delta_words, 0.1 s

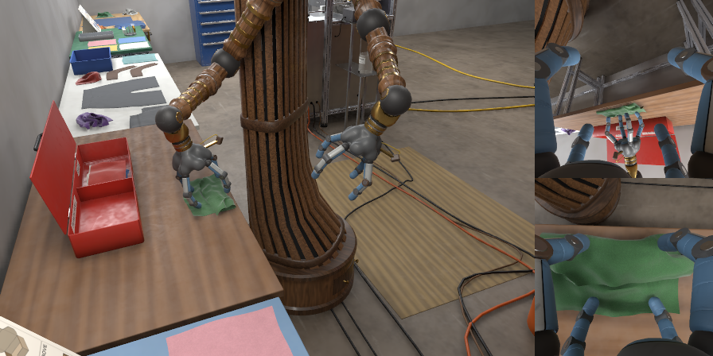R -227 710 1146, 29 95 12, -36 22 -91, 130, tips 0 -75 179, 74 0 179, 0 74 179, -74 0 179. L 192 616 1057, -50 86 10, 45 36 -81, 160, tips 0 89 179, 90 0 179, 0 -90 179, -90 0 179. Base. Camera 1599, -2 51 86, 100 3 0

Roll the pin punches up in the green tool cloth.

R right 1 down 6 near 1 tipaway 0 open 1t500500500i500500500m500500500r500500500 L right 0 close 1t500500500i501500499m500500500r500500499 B500500500
